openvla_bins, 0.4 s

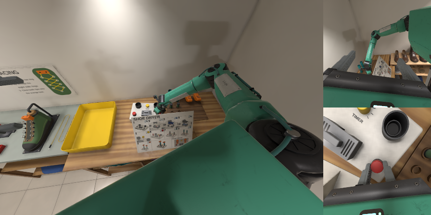R -25 51 941, -17 47 87, 70 -56 44, 30. L -352 -13 255, 93 -22 31, 30 92 -25, 110. Base. Head -27 52. Camera 857, 0 -61 -79

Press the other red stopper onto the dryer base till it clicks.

128 127 126 128 128 128 47 128 128 128 128 128 128 255 128 128 128 128 128
